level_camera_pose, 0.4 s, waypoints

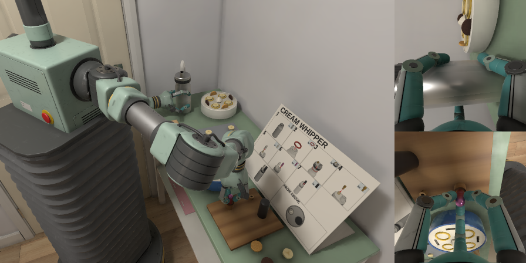R 120 746 583, 0 100 0, -97 0 26, 16, tips 0 -16 147, 14 8 147, -14 8 146. L -49 725 1192, 87 10 48, 17 86 -49, 77, tips 0 42 145, 30 -12 144, -55 -36 146. Base. Camera 813, 1 62 78, 100 -1 0
R530686396500600500403500526016t500500500i500500500m500500500 L488681548587510548517586451077t500500500i500500500m500500500 B500500500

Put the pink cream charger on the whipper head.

R530684396500600500403500526000t500510495i487493493m513493493 L488681548587510548517586451063t499487497i472497491m547528491
